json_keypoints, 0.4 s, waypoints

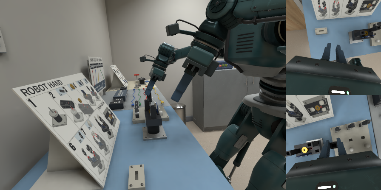R 481 -93 148, 47 0 -88, 0 -100 0, 23. L 425 247 206, 47 -17 -86, -34 -94 0, 18. Base. Camera 520 631 301, -2 -97 -22, -100 4 -8
{"right": {"points": [424.4, -93.0, 253.9, 481.3, -71.4, 148.2, 481.4, -114.2, 148.2]}, "left": {"points": [368.0, 268.0, 309.4, 418.3, 229.3, 205.7, 431.1, 265.0, 205.6]}, "base": [0.0, 0.0, 0.000]}

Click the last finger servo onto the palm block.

{"right": {"points": [415.2, -33.3, 312.9, 471.7, -22.8, 207.1, 471.9, -43.0, 207.1]}, "left": {"points": [368.1, 268.2, 308.6, 418.3, 229.5, 204.9, 431.2, 265.3, 204.8]}, "base": [-0.2, 0.3, 0.000]}
